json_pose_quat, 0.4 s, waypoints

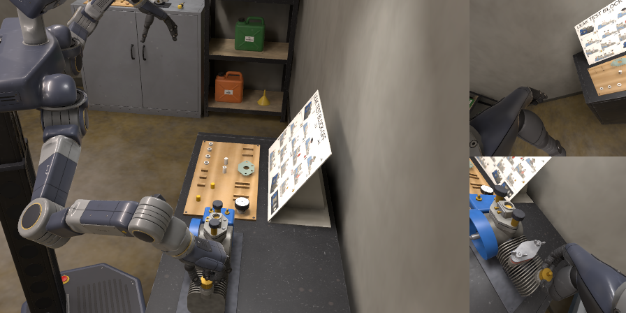R 336 -659 135, -2 0 -100, 100 -1 -2, 19, tips 12 31 124, 24 63 125, 6 67 125, -10 41 58, -21 40 53. L 422 298 359, 0 0 -100, -100 0 0, 96, tips 15 12 123, 21 -106 124, 4 -106 125, -13 -107 122, -28 -104 102. Base. Camera 155 -1294 887, 29 79 -55, 95 -32 4
{"right": {"position": [0.336, -0.659, 0.135], "rotation": [0.009, -0.710, -0.704, 0.006], "gripper": 0.019, "thumb": [0.012, 0.031, 0.124], "index": [0.024, 0.063, 0.125], "middle": [0.006, 0.067, 0.125], "ring": [-0.010, 0.041, 0.058], "little": [-0.021, 0.040, 0.053]}, "left": {"position": [0.422, 0.298, 0.359], "rotation": [0.001, 0.707, -0.707, -0.001], "gripper": 0.096, "thumb": [0.015, 0.012, 0.123], "index": [0.021, -0.106, 0.124], "middle": [0.004, -0.106, 0.125], "ring": [-0.013, -0.107, 0.122], "little": [-0.028, -0.104, 0.102]}, "base": [0.000, 0.000, 0.000]}

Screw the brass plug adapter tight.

{"right": {"position": [0.337, -0.660, 0.136], "rotation": [0.004, -0.854, -0.521, 0.003], "gripper": 0.003, "thumb": [0.021, 0.059, 0.112], "index": [0.021, 0.049, 0.120], "middle": [0.005, 0.051, 0.119], "ring": [-0.010, 0.041, 0.057], "little": [-0.021, 0.041, 0.051]}, "left": {"rotation": [0.000, 0.707, -0.707, -0.002]}, "base": [0.000, 0.000, 0.001]}
